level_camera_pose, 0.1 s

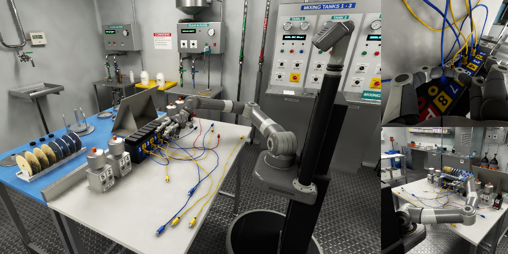R -149 617 1151, -54 65 -53, -33 -74 -58, 0, tips 0 -16 158, 30 95 176, 0 6 162, -30 95 176. Base. Camera 668, -1 42 91, 100 2 0
R463654538446565447467426442000t500500500i500500500m500500500r500500500 B500500500

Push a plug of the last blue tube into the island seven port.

R461654539444565449467426442000t500505497i500499500m500490494r500499500
